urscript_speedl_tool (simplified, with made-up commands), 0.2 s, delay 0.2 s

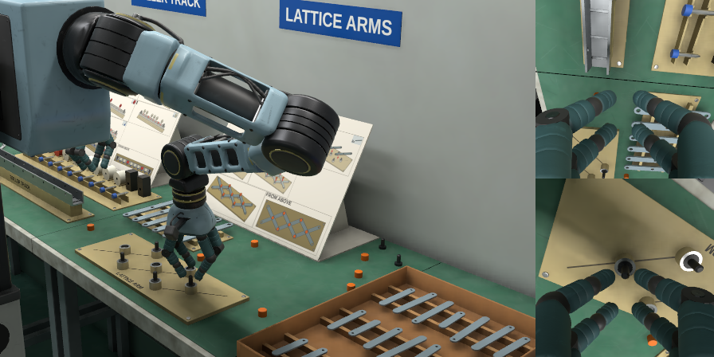R -131 609 1286, 3 99 10, -95 -1 32, 17, tips 18 -16 131, 19 16 131, -19 15 131, -19 -14 130. L -395 531 1664, 10 99 -10, 68 0 73, 14, tips 19 15 131, 19 -15 131, -19 -15 131, -19 15 131. Base. Camera 662, 0 32 95, 100 -1 0

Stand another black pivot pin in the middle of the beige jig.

right: speedl(in_tool([-0.136, -0.173, -0.001, 0.03, -0.17, 0.17]), a=5)
right: rq_move(236)
right: set_thumb([0.000, 0.014, -0.005])
right: set_index([0.000, -0.014, -0.006])
right: set_middle([0.000, -0.016, -0.005])
right: set_ring([0.000, 0.015, -0.007])
left: speedl(in_tool([0.000, 0.000, 0.000, 0.00, 0.00, 0.00]), a=5)
left: rq_move(221)
left: set_thumb([0.000, 0.000, 0.000])
left: set_index([0.000, 0.000, 0.000])
left: set_middle([0.000, 0.000, 0.000])
left: set_ring([0.000, 0.000, 0.000])
set_base([0.000, 0.000, 0.00])
